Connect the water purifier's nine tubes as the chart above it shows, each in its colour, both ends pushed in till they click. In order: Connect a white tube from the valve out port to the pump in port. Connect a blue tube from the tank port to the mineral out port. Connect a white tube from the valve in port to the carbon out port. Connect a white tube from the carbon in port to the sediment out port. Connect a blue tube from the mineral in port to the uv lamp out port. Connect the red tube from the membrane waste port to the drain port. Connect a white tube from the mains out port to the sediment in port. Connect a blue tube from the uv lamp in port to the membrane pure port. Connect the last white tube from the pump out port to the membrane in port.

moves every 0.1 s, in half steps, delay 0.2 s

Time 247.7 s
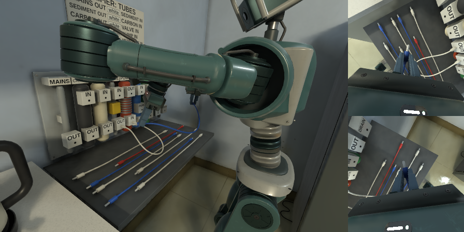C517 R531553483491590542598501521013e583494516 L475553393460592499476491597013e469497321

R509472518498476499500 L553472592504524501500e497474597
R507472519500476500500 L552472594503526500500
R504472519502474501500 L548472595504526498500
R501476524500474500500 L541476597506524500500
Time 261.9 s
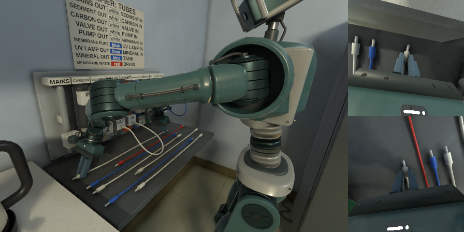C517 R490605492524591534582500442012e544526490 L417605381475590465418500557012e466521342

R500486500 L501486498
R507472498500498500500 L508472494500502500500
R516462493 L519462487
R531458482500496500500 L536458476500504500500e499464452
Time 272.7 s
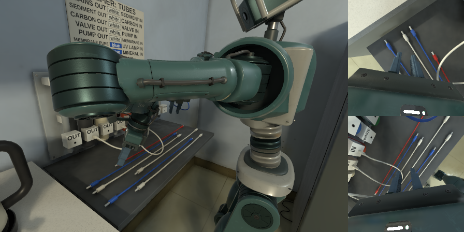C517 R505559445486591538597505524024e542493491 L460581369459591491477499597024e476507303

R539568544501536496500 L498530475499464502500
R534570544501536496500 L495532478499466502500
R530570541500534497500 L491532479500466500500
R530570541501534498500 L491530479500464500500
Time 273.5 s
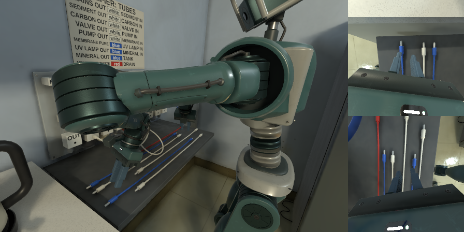C517 R522588464511591540596501471024e552511502 L458594358470591470430500571024e475512305

R486538541501524498500 L468518507500476500500
R469524540500518500500 L460512516500482500500
R459512533500512500500 L455506522500488500500
R458504528500508500500 L458502525500492500500
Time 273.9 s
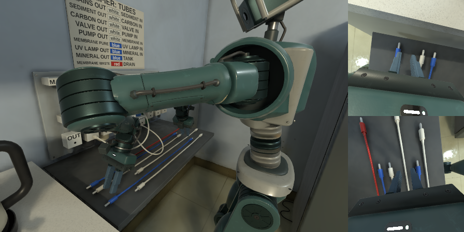C517 R521599473520591537588500452024e556518504 L452599358476591465417500556024e473514309

R465500520500504500500 L468500520500496500500
R478500513500502500500 L480500512500498500500
R490500505 L490500505
hold
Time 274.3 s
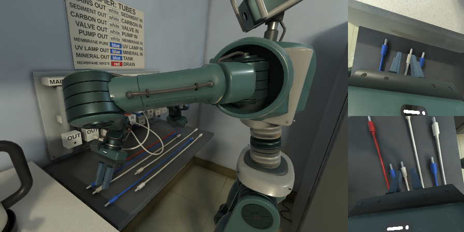C517 R513600478523591535585499447024e554518503 L444600362479591463414500551024e470515316

hold
hold
hold
L499502502
R499502502 L498504506
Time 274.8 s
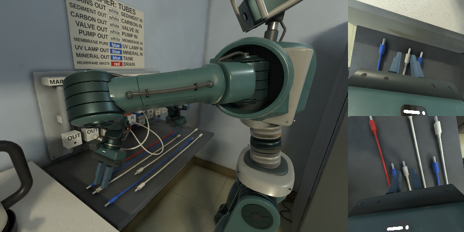C517 R513600479523591535585499447024e554518502 L444600363479591463414500551024e470515317

R499504502502498501500 L498504509502502501500
R500506503 L497504510502504501500
R500506503500498500500 L498506509500504500500
R499506502500498500500 L498508506
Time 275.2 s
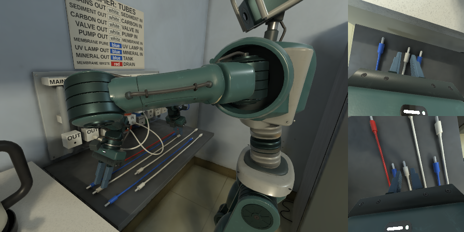C517 R512600479522591536585500447024e554519502 L443600364478591464414500551024e469516318

R499508502 L499508504500502500500
R500510500500498500500 L499508502
R500510500 L500510500
R500508500 L500510500
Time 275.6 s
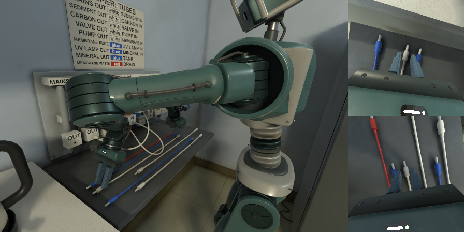C517 R512602479522591536586500448024e554519502 L443602366477591464415500553024e469516319

R500508500 L500508500
R500508500 L500506500
R500506500 L500506500
R500506500 L500506500
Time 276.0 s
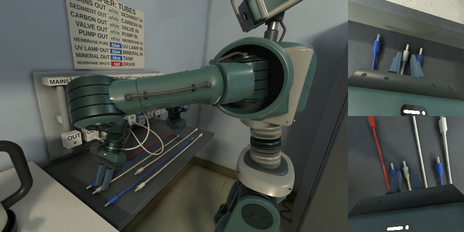C517 R512604479521591536586500449024e553520502 L443604366477591464415500553024e469517320

R500506500 L500506500
hold
hold
R500502500500500500476 L500504500501500498476
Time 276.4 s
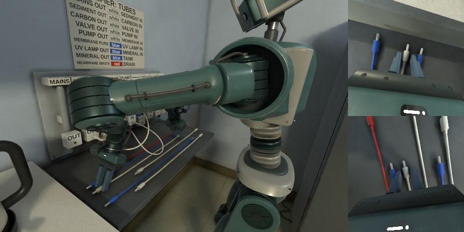C517 R512605479521591536586500449024e553521501 L443605366477591465415500553024e469518320

hold
hold
hold
hold
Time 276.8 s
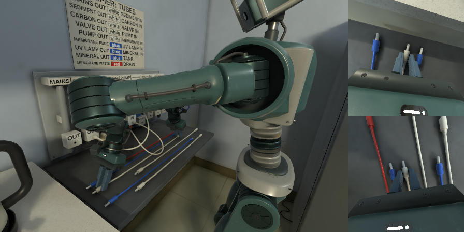C517 R513605479521591536586500449014e553521501 L443605366477591465415499553014e469518320

hold
R499494502 L500496500
R500486500 L501486498
R505470497500498500500 L505468497500502500500
R513456490500496503500 L513454490500504500500
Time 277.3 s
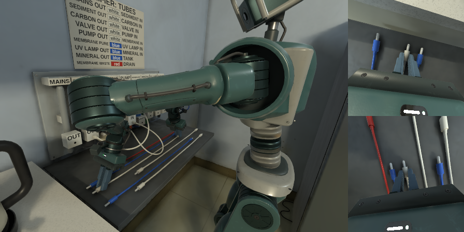C517 R513605479521591536586500449012e553521502 L443605366478591465415500553012e469518320

R528446482499492504500 L528444482500510500500
R540442474499486507500 L542440475498516499500e517470452
R541442467498480509500 L548438475497520500500e519466453
R534444463497476510500 L545438478499524502500
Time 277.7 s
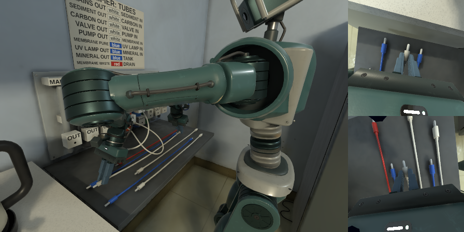C517 R516596477518591537588502452012e556516505 L446596364476591466418499557012e471514314

R517444467497474513500e515462513 L530434489500528500500
R499442473496472515500 L515430497498530499500
R487442476496470515500 L507428504498532499500
R481442476496468515500 L502428510500534500500
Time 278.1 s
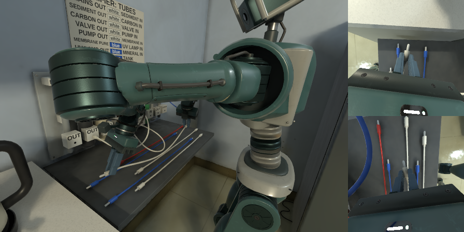C517 R523583470503593537594510468012e561508509 L455581359470591471429499571012e476508303

R478444471496468517500 L502430513500534500500
R474450465496468517500 L504432514500532500500
R465458455496468517500 L504438517500532500500e510476488
R458468441496468515500 L507448519500534500500
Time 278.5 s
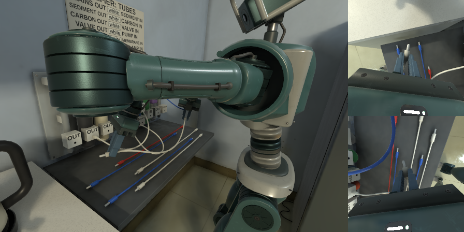C517 R519570464484593532597520491012e564501510 L456566361463591479449500586012e480504297

R451476428497468516500 L509456523500534500500
R446482418496468517500 L512462526501532498500
R443486415496468517500 L514464527501532498500
R442488414494468516500 L514462530500534500500
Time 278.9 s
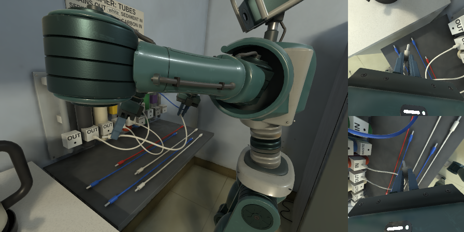C517 R511563452465591524594532513012e559498507 L458553365459590488473500596012e482500295

R442490414494468516500 L510466532500534500500
R438496419496470517500e457504461 L503468534500532500500
R427504425496468517500 L495472537500532500500
R420512430496468517500 L487474544502532501500
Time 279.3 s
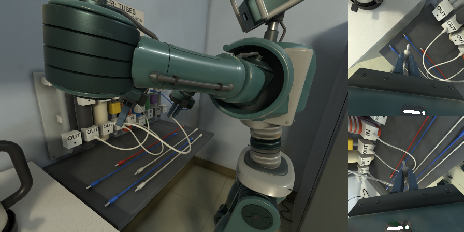C517 R498560433451586510583544534012e548499498 L461545371458591499498500600012e481497296

R416518435493468518500 L483476548503534500500
R413520439494468516500 L479478550500534500500
R413524448496470517500 L474482549500530500500
R416526460497472516500 L467486548502528501500
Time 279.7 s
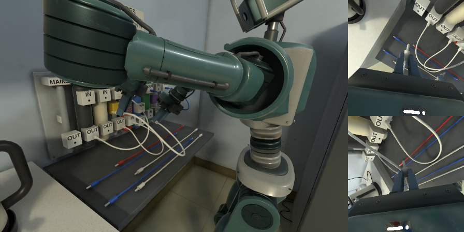C517 R481562417439579494567555550012e540503489 L459539380459590510523500597012e479495299

R418528483497478513500 L456490546502524501500
R420530505497482510500 L446494546500518500500e483490533
R421534528496486507500 L437498547500514500500e482490537
R425536542499490504500 L430502546502510501500e481496541
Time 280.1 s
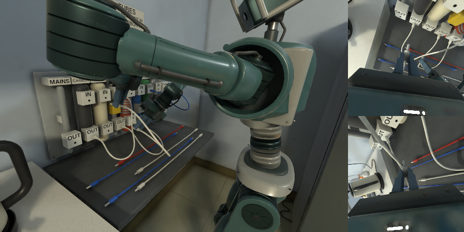C517 R463567408434572479549562561012e535509483 L451536391461590518543500590012e476493306

R430532546499494504500 L431504541502506501500e482500540
R435526542499496504500 L435504537502506501500e484500541
R446520536 L445506532
R458512528500498500500 L457506526
